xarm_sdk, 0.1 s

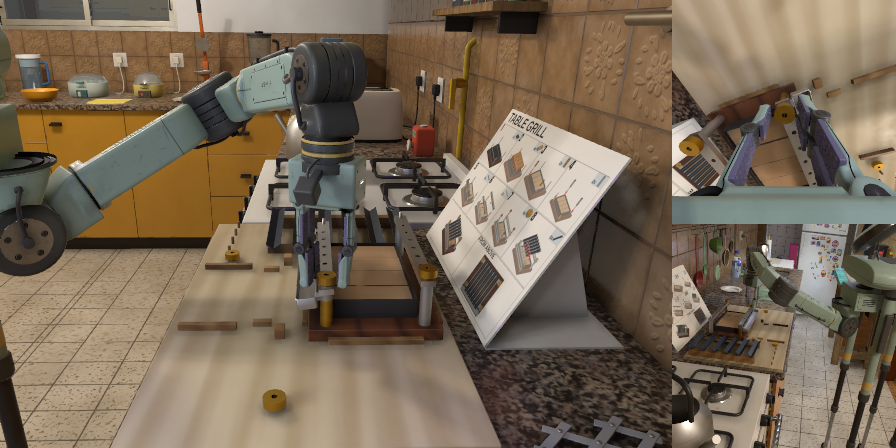R 640 -233 106, 0 0 -100, -84 54 0, 33. Base. Camera 481 -860 401, 25 91 -34, 97 -26 1
arm.set_servo_cartesian([640.0, -233.3, 105.7, 180.0, -0.1, -123.0])
arm.set_gripper_position(234)
base.move(0.0, 0.0, 0.0)

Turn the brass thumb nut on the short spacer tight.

arm.set_servo_cartesian([639.8, -232.4, 105.7, 180.0, -0.1, -104.0])
arm.set_gripper_position(113)
base.move(0.0, 0.2, 0.0)
